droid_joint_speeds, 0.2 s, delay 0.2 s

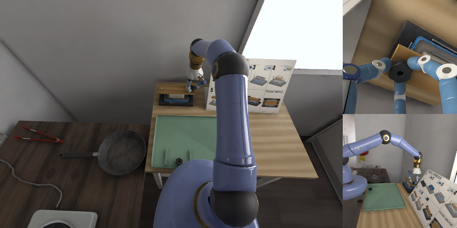R joints 1 55 11 64 -10 62 -76, 654 55 107, 0 1 -100, 6 100 1, 28, tips 0 -21 146, 19 10 146, -19 11 146. Torso joints 579. Base. Camera 11 153 772, 56 2 -83, 3 -100 0

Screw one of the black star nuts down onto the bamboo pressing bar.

[-0.23, -0.04, -0.43, 0.05, 0.41, -0.03, 1.91, 0.91, 0.000, 0.000, 0.000, 0.000, 0.000, 0.000, 0.000, 0.000, 0.000, 0.000, 0.000, 0.000, 0.00]
